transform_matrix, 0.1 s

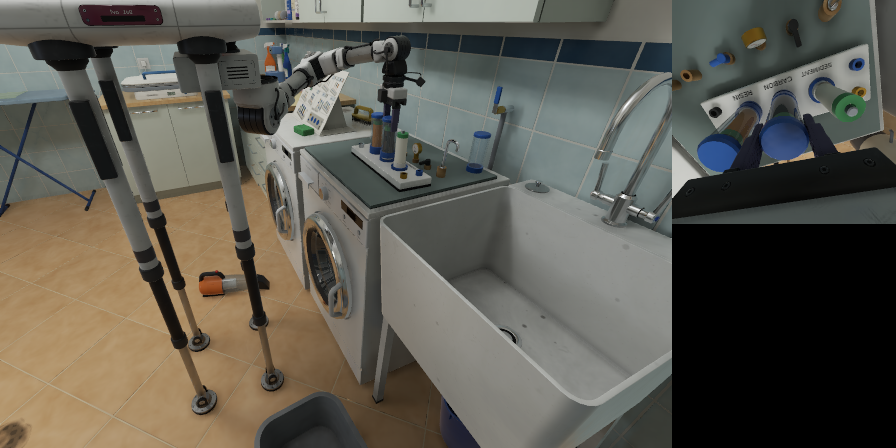R 647 -93 1013, 0 1 -100, -12 -99 -1, 53. Base. Camera 78 -1023 1307, 31 78 -53, 93 -38 -1
matrix: 0.993 -0.119 0.001 0.647 -0.119 -0.993 0.005 -0.093 0.000 -0.005 -1.000 1.013; gripper: 0.053
base: 0.000 0.000 0.000

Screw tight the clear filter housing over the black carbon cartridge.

matrix: 0.836 -0.549 0.003 0.646 -0.549 -0.836 0.004 -0.092 0.001 -0.005 -1.000 1.013; gripper: 0.043
